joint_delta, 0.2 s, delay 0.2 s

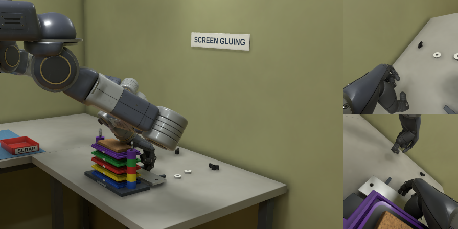R joints 21 59 -102 98 20 -79 86, 456 1 25, 1 1 -100, 100 4 1, 51, tips 14 13 124, 24 79 125, 7 79 125, -10 40 65, -21 39 58. L joints 32 73 -96 75 55 -48 35, 612 101 66, 0 -1 -100, -94 34 0, 20, tips 17 -22 107, 17 -71 108, 6 -44 74, -10 -40 66, -22 -39 60. Torso joints 583. Base. Camera -306 -1133 500, 61 77 -20, 79 -62 2

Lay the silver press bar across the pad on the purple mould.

R499505507512505487497477t502525496i499484498m499484497r500500496l501500496 L500500500501500500500499t500500499i500499499m500500500r500500500l500500500 B500500500
